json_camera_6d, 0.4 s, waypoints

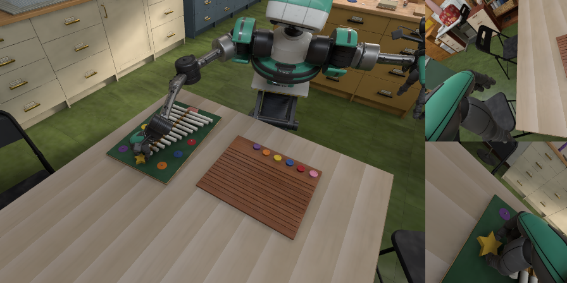R -271 58 976, -2 71 70, -88 -34 32, 12, tips 16 30 124, 15 69 126, 6 45 62, -10 42 56, -22 42 51. L 595 -116 763, -2 71 70, 8 -70 71, 96, tips 15 12 123, 21 -106 124, 4 -106 125, -13 -107 122, -28 -104 102. Base. Camera 760, 2 -71 -70
{"right": {"position": [-0.271, 0.058, 0.976], "rotation": [-0.466, 0.613, -0.638, -0.885, -0.337, 0.322], "gripper": 0.012, "thumb": [0.016, 0.030, 0.124], "index": [0.015, 0.069, 0.126], "middle": [0.006, 0.045, 0.062], "ring": [-0.010, 0.042, 0.056], "little": [-0.022, 0.042, 0.051]}, "left": {"position": [0.595, -0.116, 0.763], "rotation": [-0.997, -0.069, 0.042, 0.078, -0.698, 0.712], "gripper": 0.096, "thumb": [0.015, 0.012, 0.123], "index": [0.021, -0.106, 0.124], "middle": [0.004, -0.106, 0.125], "ring": [-0.013, -0.107, 0.122], "little": [-0.028, -0.104, 0.102]}, "base": [0.000, 0.000, 0.000]}

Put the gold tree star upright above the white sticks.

{"right": {"position": [-0.271, 0.059, 0.977], "rotation": [-0.465, 0.614, -0.638, -0.885, -0.336, 0.322], "gripper": 0.016, "thumb": [0.016, 0.028, 0.124], "index": [0.015, 0.072, 0.125], "middle": [0.006, 0.044, 0.063], "ring": [-0.011, 0.043, 0.056], "little": [-0.021, 0.041, 0.052]}, "left": {"position": [0.594, -0.116, 0.763], "rotation": [-0.997, -0.069, 0.042, 0.078, -0.698, 0.712], "gripper": 0.096, "thumb": [0.015, 0.012, 0.123], "index": [0.021, -0.106, 0.124], "middle": [0.004, -0.106, 0.125], "ring": [-0.013, -0.107, 0.122], "little": [-0.028, -0.104, 0.102]}, "base": [0.000, 0.000, 0.000]}
